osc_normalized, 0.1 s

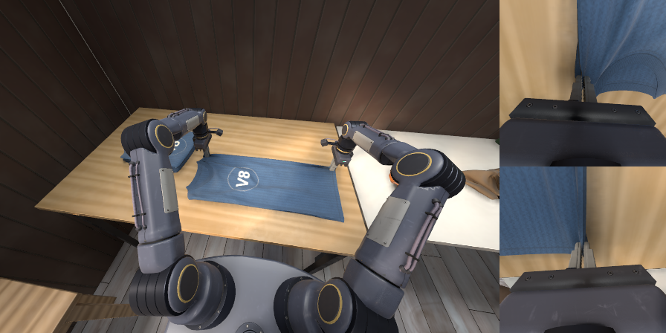R 616 -313 35, 0 0 -100, 100 1 0, 4. L 618 314 35, -1 -1 -100, -100 0 1, 3. Base. Head 8 50. Camera 51 11 657, 64 9 -77, 14 -99 0

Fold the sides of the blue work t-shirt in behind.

[0.029, 0.002, -0.013, 0.000, 0.000, 0.000, 0.90, 0.025, -0.001, -0.013, 0.000, 0.000, 0.000, 1.00, 0.000, 0.000, 0.000, 0.000, 0.000]
